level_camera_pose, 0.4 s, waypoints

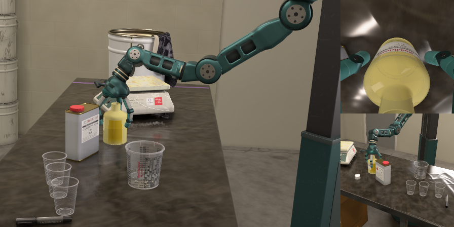R -168 567 1887, 0 100 0, 92 0 40, 93, tips 0 -55 153, 47 27 153, -47 27 153. Camera 648, 1 27 96, 100 -5 0
R458642722500600500592500540093t500500500i500500500m500500500

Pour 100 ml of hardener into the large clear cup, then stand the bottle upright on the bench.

R458642722500600500592500540062t500538491i456475484m544474484
